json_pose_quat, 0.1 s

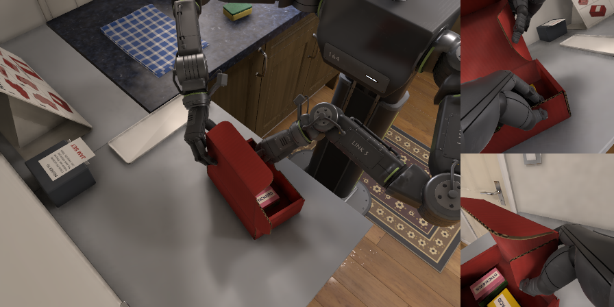R 544 -79 138, -15 69 -71, 98 22 0, 40, tips 12 11 105, 19 65 106, 5 63 105, -8 34 54, -17 33 49. L 419 -48 51, 4 -40 -92, -97 22 -14, 0, tips 13 -34 103, 20 -43 105, 6 -43 104, -8 -36 47, -18 -35 42. Base. Camera 886 275 841, -42 -39 -82, -70 71 2
{"right": {"position": [0.544, -0.079, 0.138], "rotation": [0.299, -0.578, -0.720, -0.239], "gripper": 0.040, "thumb": [0.012, 0.011, 0.105], "index": [0.019, 0.065, 0.106], "middle": [0.005, 0.063, 0.105], "ring": [-0.008, 0.034, 0.054], "little": [-0.017, 0.033, 0.049]}, "left": {"position": [0.419, -0.048, 0.051], "rotation": [0.108, 0.600, -0.773, 0.173], "gripper": 0.000, "thumb": [0.013, -0.034, 0.103], "index": [0.020, -0.043, 0.105], "middle": [0.006, -0.043, 0.104], "ring": [-0.008, -0.036, 0.047], "little": [-0.018, -0.035, 0.042]}, "base": [0.000, 0.000, 0.000]}

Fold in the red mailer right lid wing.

{"right": {"position": [0.548, -0.076, 0.139], "rotation": [0.299, -0.579, -0.720, -0.240], "gripper": 0.027, "thumb": [0.013, 0.020, 0.104], "index": [0.019, 0.059, 0.105], "middle": [0.005, 0.059, 0.105], "ring": [-0.008, 0.034, 0.053]}, "left": {"position": [0.418, -0.048, 0.047], "rotation": [0.109, 0.600, -0.774, 0.171], "thumb": [0.019, -0.071, 0.077], "index": [0.013, -0.019, 0.091], "middle": [0.003, -0.026, 0.093]}}
